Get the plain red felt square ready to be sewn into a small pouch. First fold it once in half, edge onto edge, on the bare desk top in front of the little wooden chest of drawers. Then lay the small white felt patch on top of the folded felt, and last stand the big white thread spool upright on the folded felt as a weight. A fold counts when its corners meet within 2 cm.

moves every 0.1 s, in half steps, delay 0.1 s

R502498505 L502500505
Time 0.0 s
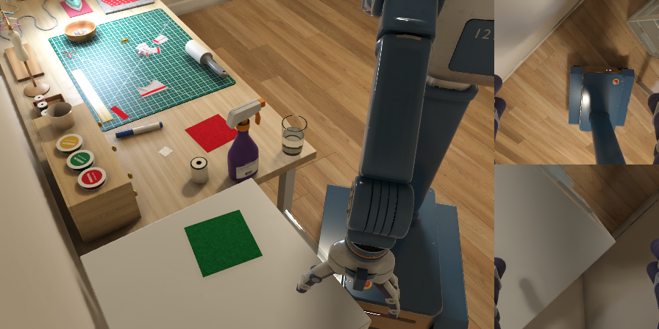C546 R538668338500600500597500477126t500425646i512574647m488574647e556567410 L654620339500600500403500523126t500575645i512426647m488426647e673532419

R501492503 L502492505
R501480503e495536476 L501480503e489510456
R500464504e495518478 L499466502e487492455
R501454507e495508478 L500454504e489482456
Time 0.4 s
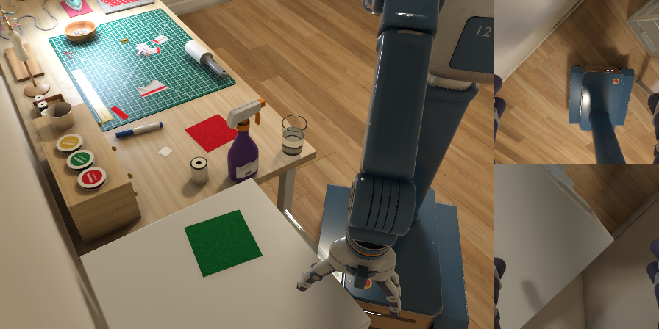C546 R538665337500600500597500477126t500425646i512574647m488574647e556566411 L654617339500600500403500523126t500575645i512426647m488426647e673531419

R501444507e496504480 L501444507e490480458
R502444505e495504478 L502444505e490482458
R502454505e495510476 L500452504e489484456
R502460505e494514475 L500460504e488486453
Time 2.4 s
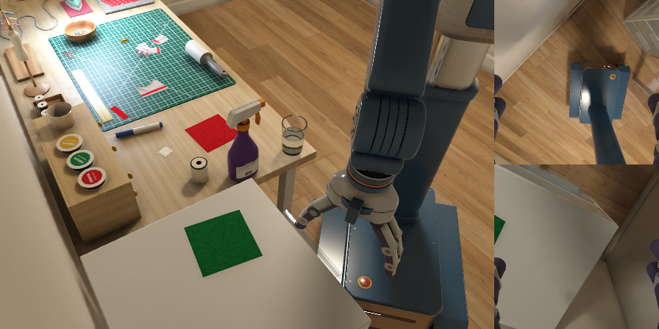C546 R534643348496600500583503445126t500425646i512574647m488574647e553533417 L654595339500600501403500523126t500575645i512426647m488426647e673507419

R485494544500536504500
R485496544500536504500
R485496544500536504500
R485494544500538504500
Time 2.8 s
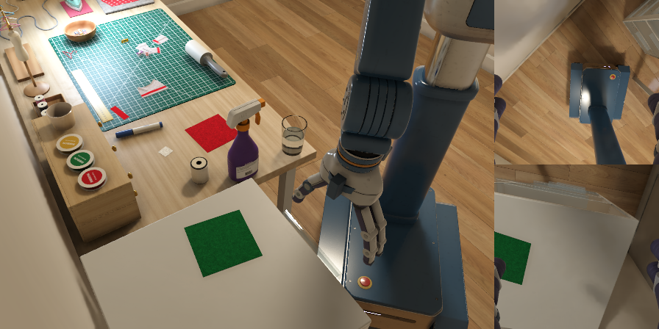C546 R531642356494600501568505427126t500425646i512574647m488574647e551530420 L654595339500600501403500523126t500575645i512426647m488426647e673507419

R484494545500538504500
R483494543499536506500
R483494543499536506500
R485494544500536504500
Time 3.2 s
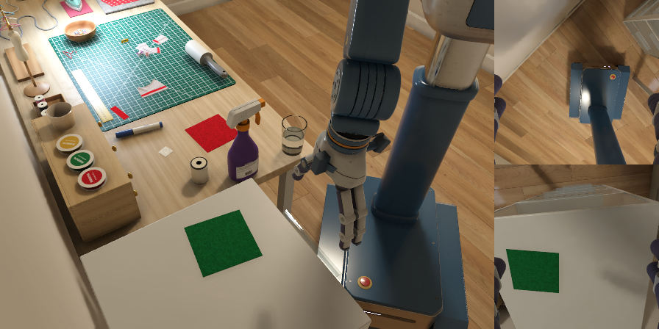C546 R528641365491600502545506411126t500425646i512574647m488574647e548526425 L654595339500600501403500523126t500575645i512426647m488426647e673507419

R485496544500536504500
R482496545500538504500
R482496545500538504500
R481494546500538504500
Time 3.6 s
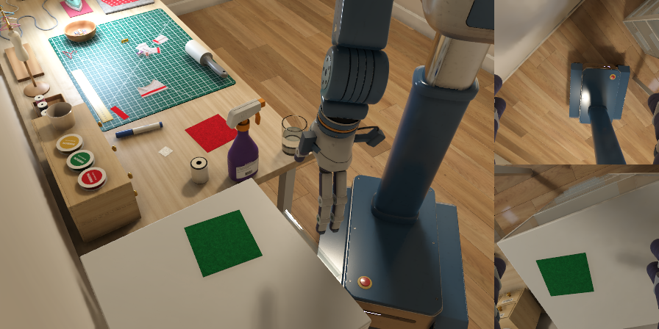C546 R524641374489599505515507401126t500425646i512574647m488574647e542522431 L654595339500600501403500523126t500575645i512426647m488426647e673507419

R482494545500536504500
R482494545499536506500
R481496546501538507500
R481494546502538505500
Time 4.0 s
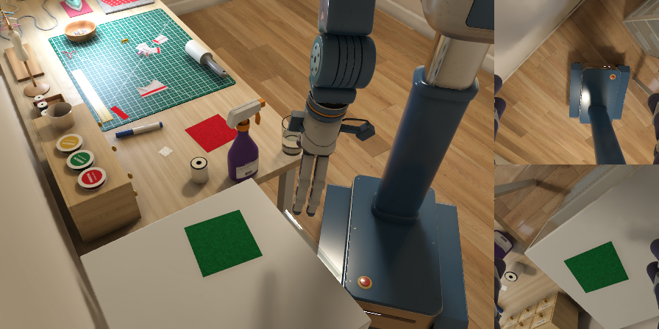C546 R520640383488599508488506401126t500425646i512574647m488574647e536521437 L654594339500600501403500523126t500575645i512426647m488426647e673507419

R483494547502538505500
R480494548500538504500
R480496548500536504500
R480496548500538504500
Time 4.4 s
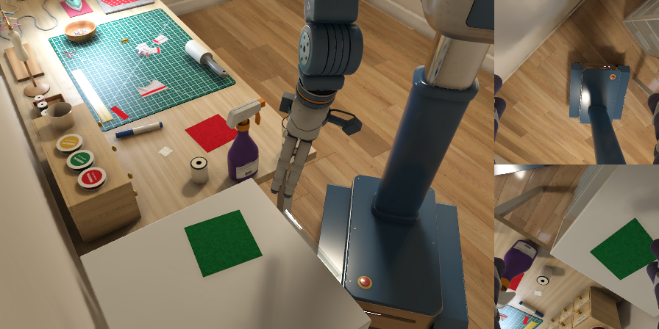C546 R517640391488599511462505408126t500425646i512574647m488574647e528521445 L654595339500600501403500523126t500575645i512426647m488426647e673507419

R481496551502538505500
R481494551502536505500
R481494551502536505500
R481494551502538505500
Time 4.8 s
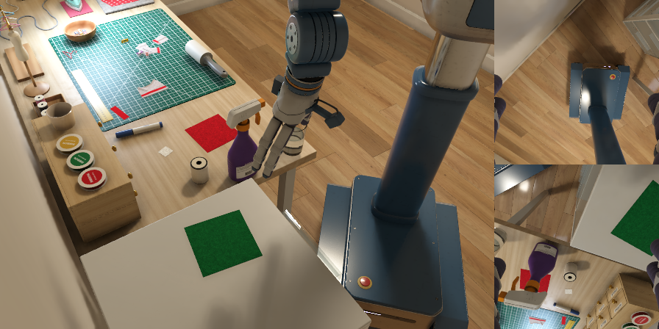C546 R514639400488598514438504422126t500425646i512574647m488574647e519524455 L654595339500600501403500523126t500575645i512426647m488426647e673507419

R481496551502538505500
R483496547502532505500
R486494540503524503500
R491496529502514501500
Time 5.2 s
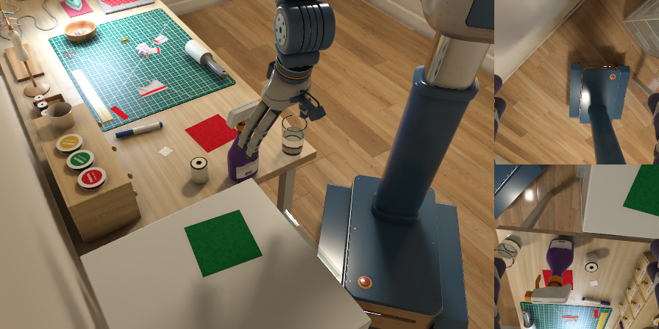C546 R510638408489598517421502438126t500425646i512574647m488574647e510529465 L654594339500600501403500523126t500575645i512426647m488426647e673507419

R496496518502506501500
hold
R499498513
R496498514t500505500i500494500m500494500
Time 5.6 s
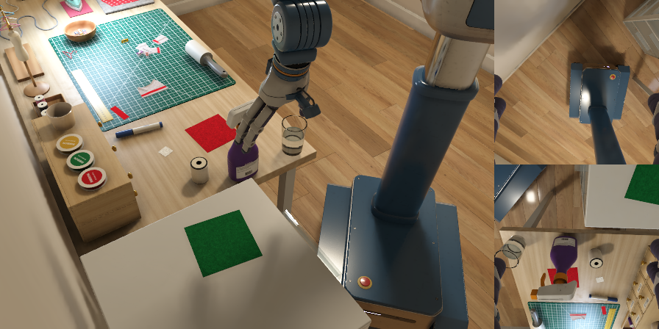C546 R510638408489598518420502440126t500425646i512574647m488574647e509530466 L654595339500600501403500523126t500575645i512426647m488426647e673507419

R482502520502500495500t500512500i500488500m500488500
R465504524504502491500t500511500i500489500m500489500
R442510531505502485500t500510499i500490499m500490499
R424514536507502479500t500507500i500489500m500489500
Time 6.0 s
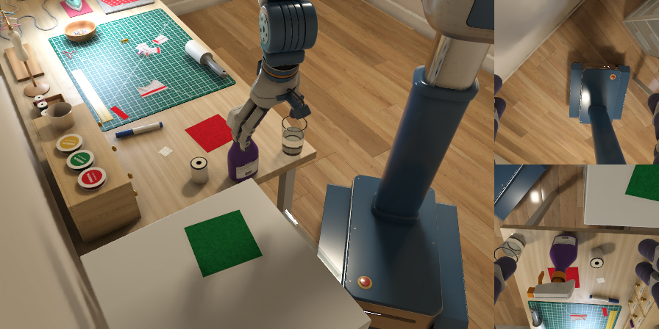C546 R504640410495598519420508441106t500438646i512560647m488561647e503538472 L655595339500600501403500523126t500575645i512426647m488426647e673507419

R413516542509502475500t500506500i500489500m500489500
R408518544510502474500t500506500i500488500m500488500
R410518545509504475500t500506500i500489500m500489500
R411520547507504475500t500507500i500489500m500489500
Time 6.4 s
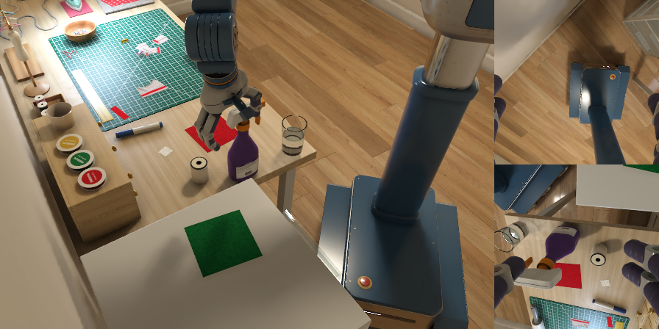C546 R487645415513596524422525443087t500445646i512548647m488548647e497550477 L654594339500600500403500523126t500575645i512426647m488426647e673507419

R422526552505502478500t500508500i500488500m500488500
R427534559506502481500t500509500i500488500m500488500
R438540569507500485500t500509500i500488500m500488500
R447542573504500491500t500509500i500495500m500495500
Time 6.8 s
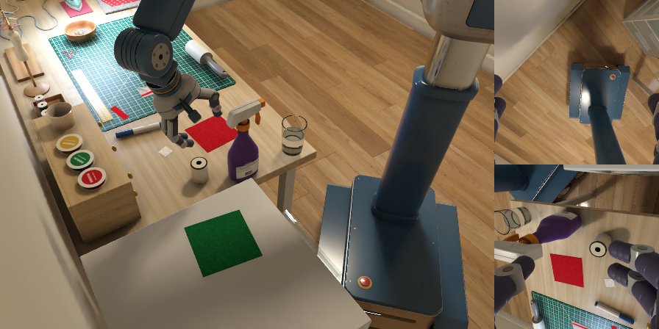C546 R469654426531591529427542445061t500455646i512533647m488533647e495559469 L654594339500600500403500523126t500575645i512426647m488426647e673507419

R457546577503502493500t500509500i500495500m500495500
R465546578503502493500t500512500
R471548579504500491500t500502499i500497499m500497499
R475550581504500491500t500512497i500489497m500489497
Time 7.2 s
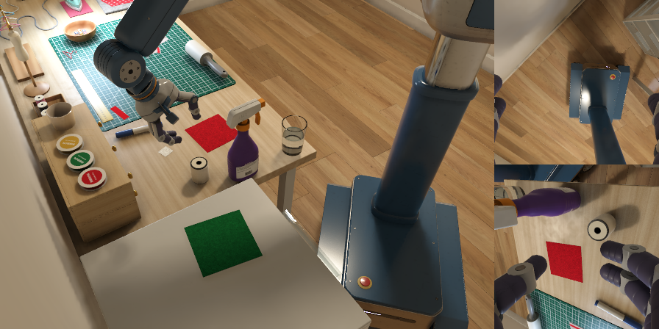C546 R460666440538588530430548447045t500466646i512529647m488529647e493568466 L654594339500600500403500523126t500575645i512426647m488426647e673507419

R484550580502500495500t500504499i500497499m500497499
R497548580502500496500t500514497i500492498m500492498
R507544582t500500501i500505501m500505501
R516540582
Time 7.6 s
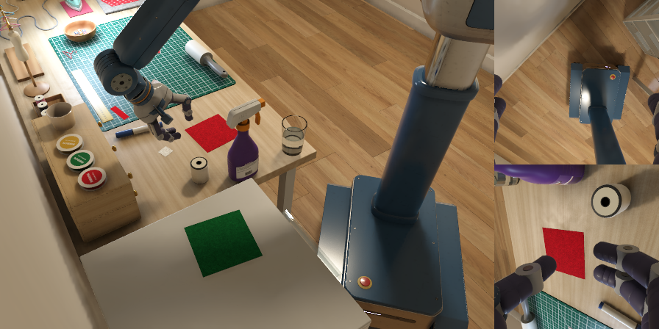C546 R457677454541585531433552447029t500475644i512522645m488522645e493576465 L654595339500600501403500523126t500575645i512426647m488426647e673507419

R524538579t500495502i500506502m500506502
R530538579
R534538577500500500500
R532538576
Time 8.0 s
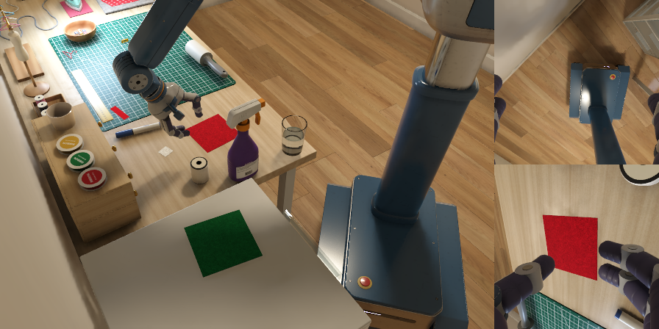C546 R461688470541586531433552447040t500471645i512528647m488528647e492580473 L654594339500600501403500523126t500575645i512426647m488426647e673507419

R530534570
R530530566
R522520549
R517512536
